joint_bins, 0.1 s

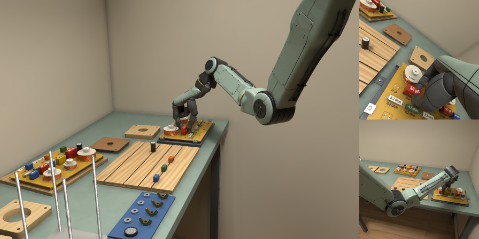R joints 41 21 86 24 -81 -42, 587 -317 54, -2 1 -100, 100 5 -2, 4, tips 19 39 148, 21 71 150, 8 54 76, -13 51 68. Torso joints 669. Camera 57 906 503, 39 -87 -30, -91 -41 -1

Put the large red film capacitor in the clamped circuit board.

128 128 128 128 128 128 16 128 127 128 128 130 128 128 128 128 128 128 128 128
